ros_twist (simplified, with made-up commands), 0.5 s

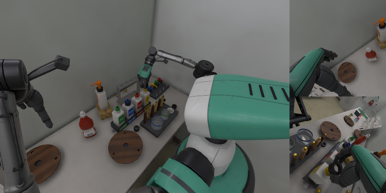R 543 -211 227, 0 0 -100, -25 97 0, 33, tips 15 21 125, 24 69 125, 6 68 126, -10 43 56, -22 42 51. L 482 352 471, 0 -1 -100, -100 0 0, 96, tips 15 12 123, 21 -106 124, 4 -106 125, -13 -107 122, -28 -104 102. Base. Camera 97 348 800, 45 -57 -69, -74 -67 7

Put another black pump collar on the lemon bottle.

right_twist: {linear: {x: 0.000, y: -0.002, z: -0.054}, angular: {x: 0.01, y: -0.01, z: 0.00}}
right_gripper: {position: 0.018}
right_thumb: {thumb_x: 0.000, thumb_y: 0.000, thumb_z: 0.000}
right_index: {index_x: 0.000, index_y: 0.000, index_z: 0.000}
right_middle: {middle_x: 0.000, middle_y: 0.000, middle_z: 0.000}
right_ring: {ring_x: 0.000, ring_y: 0.000, ring_z: 0.000}
right_little: {little_x: 0.000, little_y: 0.000, little_z: 0.000}
left_twist: {linear: {x: 0.000, y: 0.000, z: 0.000}, angular: {x: 0.00, y: 0.00, z: 0.00}}
left_gripper: {position: 0.096}
left_thumb: {thumb_x: 0.000, thumb_y: 0.000, thumb_z: 0.000}
left_index: {index_x: 0.000, index_y: 0.000, index_z: 0.000}
left_middle: {middle_x: 0.000, middle_y: 0.000, middle_z: 0.000}
left_ring: {ring_x: 0.000, ring_y: 0.000, ring_z: 0.000}
left_little: {little_x: 0.000, little_y: 0.000, little_z: 0.000}
cmd_vel: {linear: {x: 0.000, y: 0.000}, angular: {z: 0.000}}
